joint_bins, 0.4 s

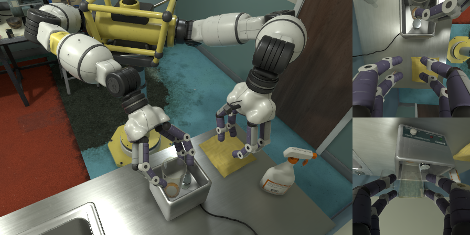R joints 111 -9 -106 57 -75 39 108, 900 352 192, 47 57 -67, -77 64 0, 92, tips 30 -59 234, 29 59 234, -29 61 234, -29 -61 234. L joints -50 131 63 74 -66 95 -122, 780 563 247, 9 -5 -99, -80 -60 -4, 55, tips 29 41 235, 29 -40 234, -29 -40 235, -29 40 235. Torso joints 555. Camera 1336 372 895, -70 -4 -71, -12 99 7

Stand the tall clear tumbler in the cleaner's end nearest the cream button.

135 135 129 140 128 129 134 119 128 128 128 128 128 128 128 128 128 128 128 128 128 128 128 128 128 128 128 70 128 128 128 128 128 128 128 128 128 128 128 128 128
